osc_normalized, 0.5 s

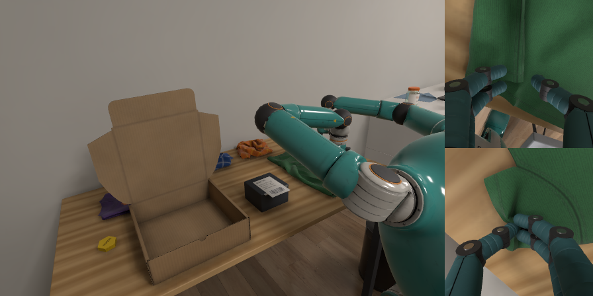R 613 -253 819, 0 1 -100, 54 84 1, 0, tips 0 -8 145, 12 2 146, -12 4 146. L 382 -29 841, 0 0 -100, 37 -93 0, 30, tips 0 24 145, 12 -23 147, -12 -23 147. Base. Camera -165 726 1362, 82 -42 -39, -49 -87 -9

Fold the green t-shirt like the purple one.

[0.000, 0.000, 0.000, 0.000, 0.000, 0.000, 1.00, 0.000, 0.000, 0.000, 0.000, 0.000, 0.000, 0.000, 0.000, 0.000, -0.004, -0.001, -0.099, 0.000, 0.000, 0.000, 0.52, 0.000, 0.000, 0.000, 0.000, 0.000, 0.000, 0.000, 0.000, 0.000, 0.000, 0.000, 0.000]
